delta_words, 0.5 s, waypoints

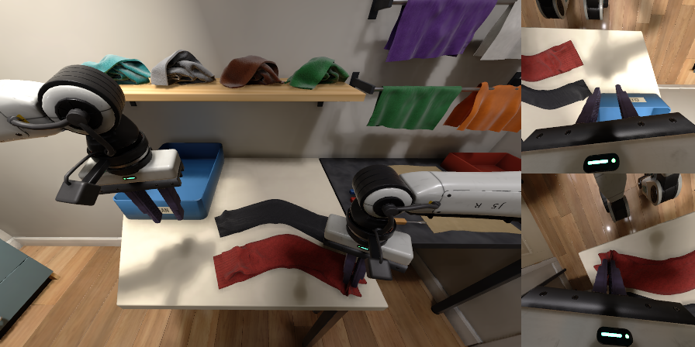R 205 431 167, 12 99 -7, -87 14 47, 5. L -206 311 251, -3 99 16, -99 -1 -16, 36. Base. Head 0 38. Camera 452, 0 61 79, 100 0 0

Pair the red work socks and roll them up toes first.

R left 10 up 10 away 6 tipnear 8 tipright 16 open 1 L right 0
